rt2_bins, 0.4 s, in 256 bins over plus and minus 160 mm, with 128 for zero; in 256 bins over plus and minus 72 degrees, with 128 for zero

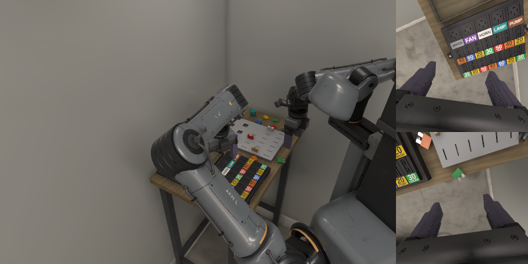R 486 -166 140, -1 -1 -100, 42 -91 0, 77. L 470 170 202, 0 0 -100, 0 -100 0, 94. Base. Camera -190 503 948, 72 -28 -64, -42 -91 -7

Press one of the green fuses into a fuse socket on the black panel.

0 144 133 68 128 128 183 149 128 128 128 128 128 128 0 128 128 128
